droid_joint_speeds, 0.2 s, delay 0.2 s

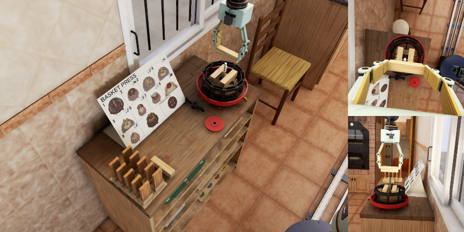R joints 13 43 78 1 59 77, 904 -204 1144, -1 1 -100, -100 0 1, 119. Torso joints 216. Camera 375 819 2051, 41 -47 -78, -77 -64 -1

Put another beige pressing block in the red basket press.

[0.03, 0.12, 0.07, 0.00, -0.18, -0.03, 0.38, 0.000]
